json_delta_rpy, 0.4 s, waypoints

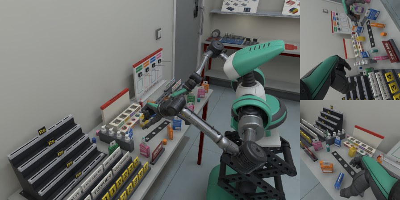R 471 105 941, -9 41 -91, 99 16 -2, 84, tips 15 -3 124, 21 96 126, 4 96 125, -12 97 122, -27 95 107. L 537 452 1073, 64 27 -72, -37 93 1, 24, tips 15 -20 124, 15 -74 126, 6 -43 74, -10 -40 66, -22 -39 59. Base. Camera 222 1205 1675, 30 -81 -51, -94 -34 -3

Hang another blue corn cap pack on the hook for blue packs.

{"right": {"position": {"x": -6.1, "y": 12.8, "z": -27.4}, "rotation": {"roll": -0.1, "pitch": -0.7, "yaw": 0.0}, "grip": 0.61, "thumb": {"thumb_x": 0.1, "thumb_y": 14.9, "thumb_z": 0.1}, "index": {"index_x": 0.0, "index_y": -11.7, "index_z": 0.0}, "middle": {"middle_x": 0.0, "middle_y": -14.0, "middle_z": 0.0}, "ring": {"ring_x": 0.0, "ring_y": -14.0, "ring_z": 0.0}, "little": {"little_x": 0.1, "little_y": -13.1, "little_z": 2.4}}, "left": {"position": {"x": -0.1, "y": -0.1, "z": 0.1}, "thumb": {"thumb_x": 0.1, "thumb_y": 0.1, "thumb_z": 0.0}, "index": {"index_x": 0.4, "index_y": 0.2, "index_z": -0.8}, "middle": {"middle_x": 0.0, "middle_y": -0.6, "middle_z": -0.3}, "ring": {"ring_x": -0.1, "ring_y": -0.3, "ring_z": -0.6}, "little": {"little_x": 0.2, "little_y": 0.1, "little_z": 0.0}}}
